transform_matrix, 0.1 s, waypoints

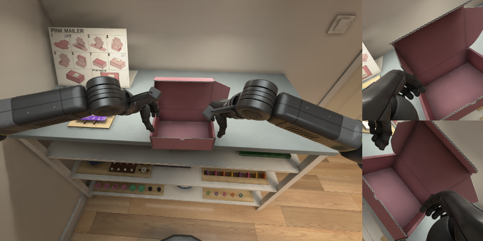R 458 -99 989, 0 1 -100, 94 34 0, 57, tips 15 11 124, 21 83 125, 4 84 125, -12 84 122, -27 86 109. L 464 110 1002, 0 -24 -97, -100 4 -1, 54, tips 15 -12 125, 21 -81 126, 4 -82 125, -13 -82 122, -28 -85 110. Base. Head 2 45. Camera 86 3 1408, 69 3 -73, 4 -100 0
right matrix: -0.339 0.941 0.002 0.458 0.941 0.339 0.007 -0.099 0.006 0.005 -1.000 0.989; gripper: 0.057; thumb: 0.015 0.011 0.124; index: 0.021 0.083 0.125; middle: 0.004 0.084 0.125; ring: -0.012 0.084 0.122; little: -0.027 0.086 0.109
left matrix: -0.042 -0.999 0.002 0.464 -0.969 0.040 -0.244 0.110 0.243 -0.012 -0.970 1.002; gripper: 0.054; thumb: 0.015 -0.012 0.125; index: 0.021 -0.081 0.126; middle: 0.004 -0.082 0.125; ring: -0.013 -0.082 0.122; little: -0.028 -0.085 0.110
base: 0.000 0.000 0.000
head: 0.036 0.786

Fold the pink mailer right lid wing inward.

right matrix: -0.433 0.901 -0.003 0.451 0.901 0.433 0.013 -0.131 0.013 0.003 -1.000 0.989; gripper: 0.054; thumb: 0.015 0.014 0.125; index: 0.021 0.081 0.125; ring: -0.012 0.082 0.122; little: -0.027 0.084 0.109
left matrix: -0.034 -0.999 0.001 0.470 -0.984 0.033 -0.173 0.079 0.173 -0.006 -0.985 0.999; gripper: 0.057; thumb: 0.015 -0.010 0.125; index: 0.021 -0.083 0.126; middle: 0.004 -0.083 0.125; ring: -0.013 -0.084 0.122
base: 0.000 0.000 0.001
head: 0.034 0.784
